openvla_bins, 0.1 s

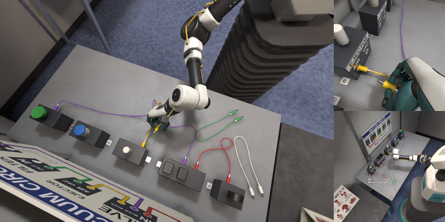R -39 78 660, 1 76 65, -87 -32 38, 3, tips 17 34 106, 18 58 108, 7 45 63, -11 43 56, -22 42 51. Base. Camera 718, 0 -35 -94

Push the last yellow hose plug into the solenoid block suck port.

141 143 130 125 130 122 0 128 128 128 128 128 128 128 128 128 128 128 128 128 128 128 128 128 128
